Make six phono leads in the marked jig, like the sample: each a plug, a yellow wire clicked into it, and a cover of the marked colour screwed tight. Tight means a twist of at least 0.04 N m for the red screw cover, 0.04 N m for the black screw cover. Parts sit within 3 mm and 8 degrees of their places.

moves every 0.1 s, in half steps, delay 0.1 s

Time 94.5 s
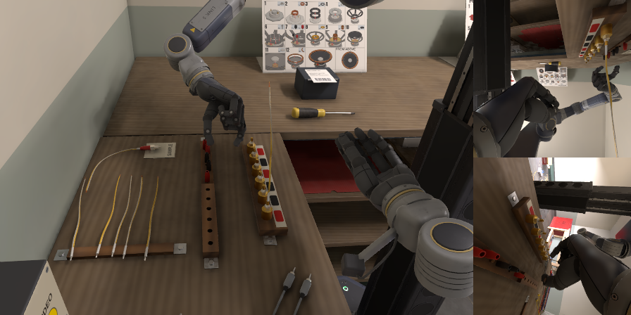C534 R497601416499561421600500499024t515518625i515571625m506543574r490540566l479539560e514525500 L548575372454454576461434436000t515459623i522449626m504450625r488449622l473447609e639566315

R472518562502488500500t500501500i500498500
R473518560502490502500t501510498i502488497m500500499r500500499l500500499
R475518558500490502500t500503500i500498500m500501500r500501500l500501500
R474516554500490500500t500504500r500500501l500500501
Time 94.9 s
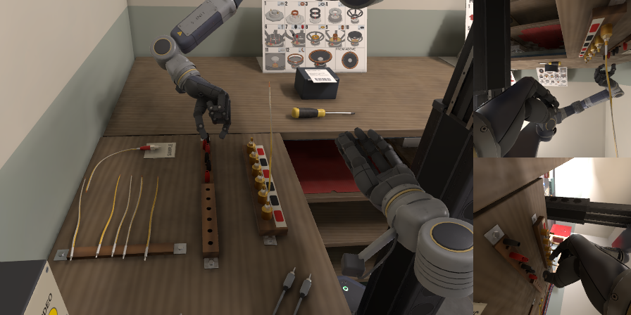C534 R491605430506561421600500507012t515526624i516563625m507543574r490540566l479539559e513528499 L548575372454454576461434436000t515459623i522449626m504450625r488449622l473447609e639566315

R476514549500490500500t501511497i501491497m500500499r500500499l500500499
R481512543500490500500t499501500i499502500m499500500r500499500l500499500
R484510536502490500500t499498501i499504501m500500501
R487508528502492502500m500500501r500500501l500500501
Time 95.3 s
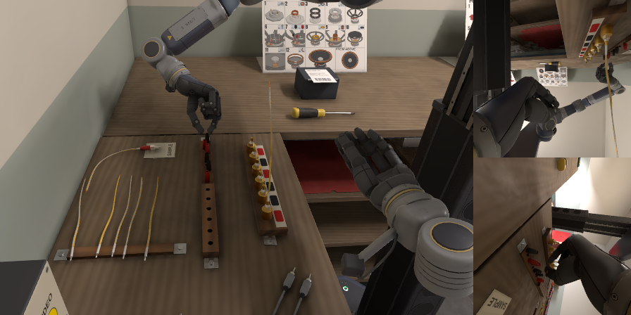C534 R486608441512561421599500515000t516535623i516556623m506544573r490540565l479539559e511532496 L548575372454454576461434436000t515459623i522449626m504450625r488449622l473447609e639566315

R494504515
R500500504500498500500
Re493496493
R502500500
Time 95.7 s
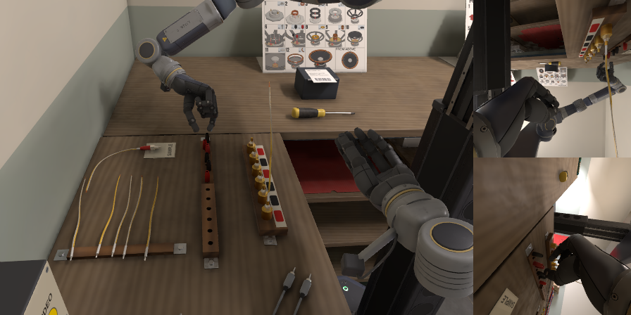C534 R484610445515561422598500519009t515530625i515563625m506544575r490540566l478539560e510533494 L548575372454454576461434436000t515459623i522449626m504450625r488449622l473447609e639566315

hold
hold
hold
R501504494
R501510490
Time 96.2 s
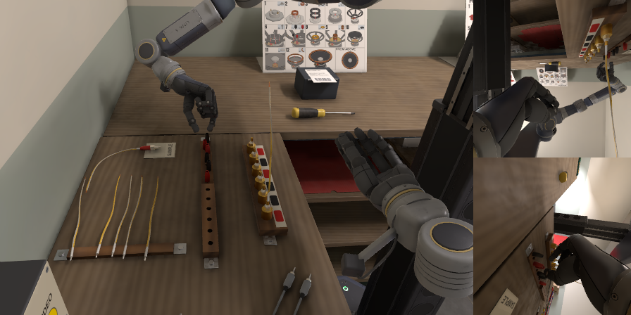C534 R484610445515561422598500519009t515530625i515563625m506544575r490540566l478539560e509533493 L548575372454454576461434436000t515459623i522449626m504450625r488449622l473447609e639566315

R502518486
R504522483
R504522483
R504520485
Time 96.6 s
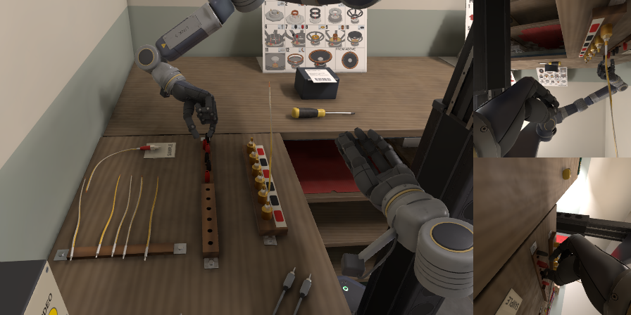C534 R484613442515561422598500519009t515530625i515563625m506544575r490540566l478539560e508535491 L548575372454454576461434436000t515459623i522449626m504450625r488449622l473447609e639566315

R505514489
R503508494
hold
hold
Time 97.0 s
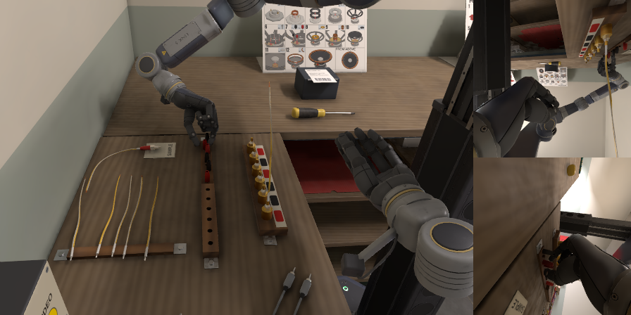C534 R484617440515561422598500519009t515530625i515563625m506544575r490540566l478539560e508538490 L548575372454454576461434436000t515459623i522449626m504450625r488449622l473447609e639566315

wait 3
R502498500
hold
hold
R502498500t500507500i500495500
hold
Rt501506500i501494500
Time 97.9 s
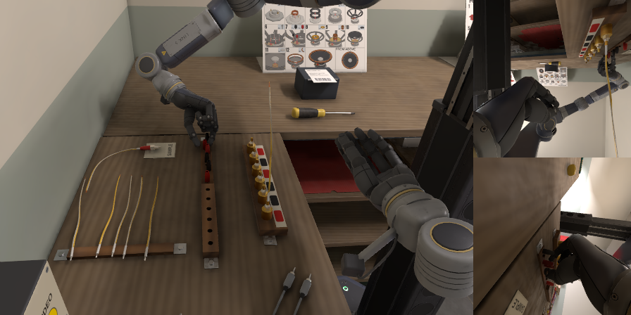C534 R484617440515561422598500519004t515533625i515561626m506544574r490540566l478539560e508538490 L548575372454454576461434436000t515459623i522449626m504450625r488449622l473447609e639566315

Rt501506500i501494500
Rt501504499i501496499r500500499l501500499
Rt500507497i501493497m500500497r500500497l501500498
Rl501500497
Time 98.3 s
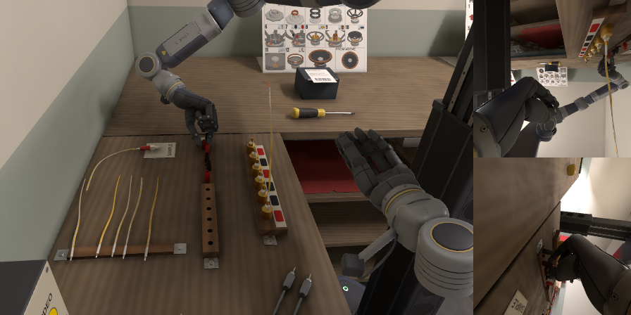C534 R484617440515561422598500519000t515536625i516558626m506544574r490540566l479539559e508538490 L548575372454454576461434436000t515459623i522449626m504450625r488449622l473447609e639566315

Rt500509498i501491498m500500497r500500497
Rt501509498m500500497r500500497l500500497
hold
Rm500500497r500500497l500501498
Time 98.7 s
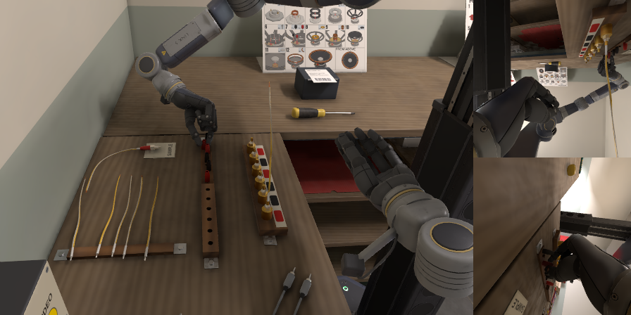C534 R484617440515561422598500519000t514537625i516558626m506544570r490540562l479539556e508538490 L548575372454454576461434436000t515459623i522449626m504450625r488449622l473447609e639566315

Re509518507
Rm500500497r500501498l500501498e518528512
Re517530510
R502498500e517528508
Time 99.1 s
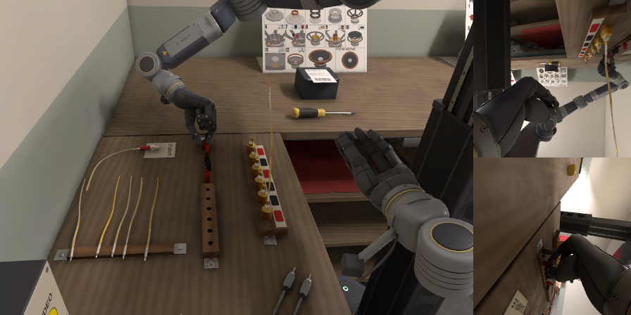C534 R484617440515561422598500519000t514537625i516558626m506544567r490540559l479540554e509541491 L548575372454454576461434436000t515459623i522449626m504450625r488449622l473447609e639566315

R502494500m500500499r500501499l500501499e511516507
R502486500
R502478500
R502472498
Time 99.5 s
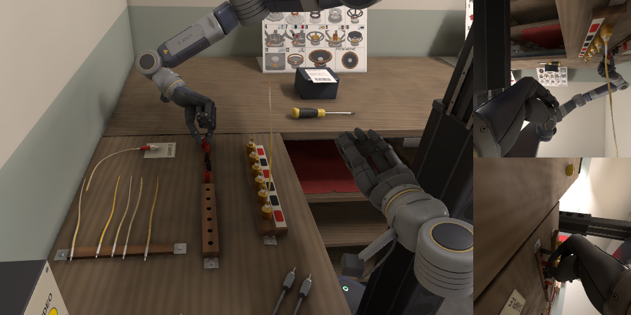C534 R484615440515561423598500519000t515537625i516558626m506544566r490541558l478541553e512544493 L548575372454454576461434436000t515459623i522449626m504450625r488449622l473447609e639566315

R504464487500504500500
R511456474500508500500
R515444462498510500500
R516436450498510500500
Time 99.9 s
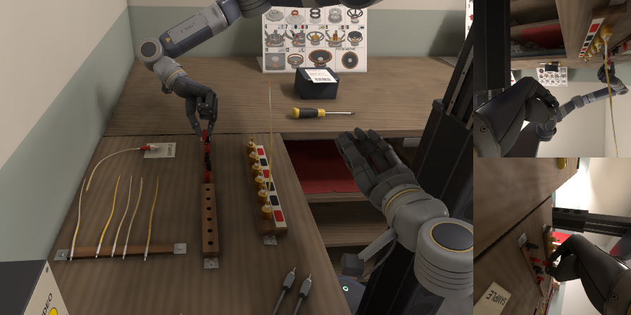C534 R485606436512561422599500515000t515537625i516558626m507544566r490541558l478541552e513540497 L548575372454454576461434436000t515459623i522449626m504450625r488449622l473447609e639566315

R516428437498510500500
R517424427498512500500
R518422415498512500500
R517422407498512500500e491486493
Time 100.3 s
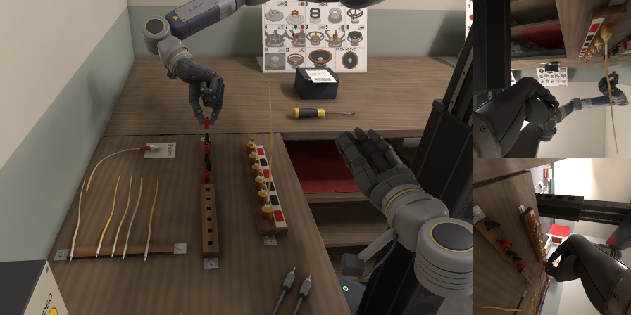C534 R489591421505561421600500507000t515537625i516558626m507544566r490541558l478541552e515533501 L548575372454454576461434436000t515459623i522449626m504450625r488449622l473447609e639566315

R518424399496512500500e484482486
R519424395496514500500e475476475
R519422395498514500500
R523418396496514500500
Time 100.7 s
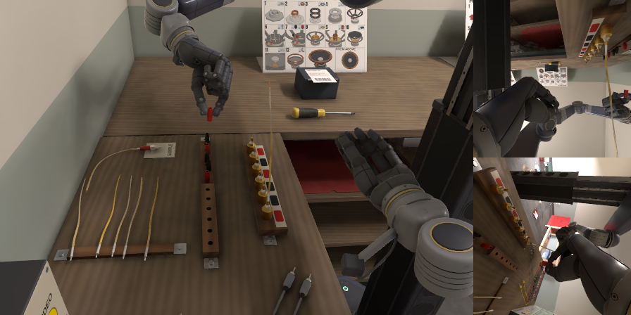C534 R492574399497560420600501497000t515537625i516558626m507544566r490541558l478541552e512528498 L548575372454454576461434436000t515459623i522449626m504450625r488449622l473447609e639566315

R528414406496512500500
R534408419498512500500
R541404440496512500500
R547406460496512500500
